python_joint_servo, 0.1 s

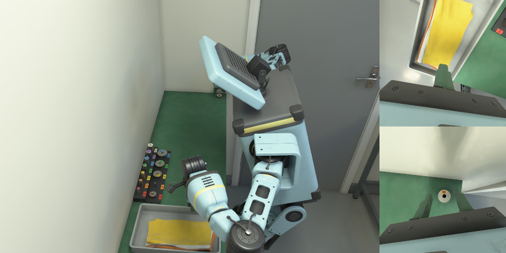R joints 96 119 -104 114 -129 54 -96, 216 -710 47, 18 -48 -86, -94 -33 -1, 53. L joints 105 78 -80 142 -87 94 -106, 304 309 152, 0 0 -100, 17 -99 0, 0. Torso joints 456. Base. Camera 245 1122 1148, 7 -79 -60, -100 -9 0
right.servo_j([1.668, 2.079, -1.818, 1.985, -2.254, 0.934, -1.668])
right.gripper.move(0.053)
left.servo_j([1.831, 1.366, -1.401, 2.484, -1.521, 1.632, -1.858])
left.gripper.move(0.000)
torso.move(0.456)
base.move(0.000, 0.000, 0.000)

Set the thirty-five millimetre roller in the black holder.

right.servo_j([1.673, 2.057, -1.865, 1.967, -2.291, 0.905, -1.630])
left.servo_j([1.832, 1.367, -1.400, 2.484, -1.520, 1.633, -1.858])
